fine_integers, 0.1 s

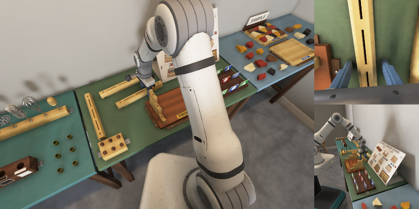R 502 314 15, 0 0 -100, 72 70 0, 56. Camera -7 162 673, 54 10 -83, 18 -98 0
50238,31395,1522,12219,28942,44,5590

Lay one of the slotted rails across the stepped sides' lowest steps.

50254,31403,1492,12220,28942,43,1589
